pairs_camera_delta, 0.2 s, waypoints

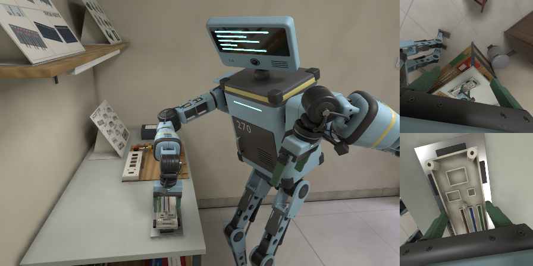R -135 311 1105, -9 94 34, -99 -4 -15, 79. L 236 109 723, -18 84 51, -74 23 -63, 110. Base. Camera 715, 2 -94 -35

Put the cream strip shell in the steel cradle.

R: position x=+0 y=+9 z=+4 rotation rx=+1.0 ry=+1.3 rz=-3.4 grip=-10 | L: position x=+0 y=+0 z=+0 rotation rx=-0.1 ry=-0.6 rz=-0.6 | base forward=+0 left=+0 turn_left=+0.0
